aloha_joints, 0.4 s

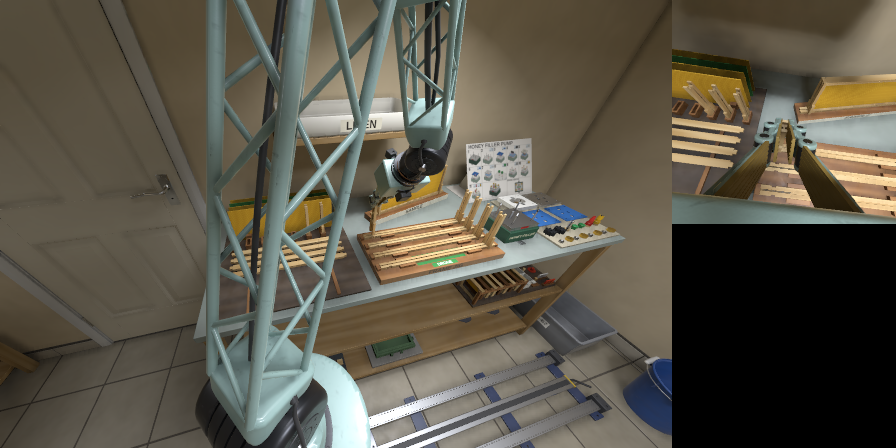R joints 144 14 133 79 32 -123, -374 -505 204, -1 -64 -77, -100 1 0, 9. Torso joints 35. Base. Head -106 37. Camera -44 127 629, -22 -77 -60, -96 27 0
[2.517, 0.242, 2.323, 1.383, 0.551, -2.152, 0.05, 0.035, 0.000, 0.000, 0.000, -1.846, 0.647]

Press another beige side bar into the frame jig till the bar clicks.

[2.516, 0.252, 2.330, 1.412, 0.546, -2.185, 0.00, 0.035, 0.000, 0.000, 0.000, -1.845, 0.647]
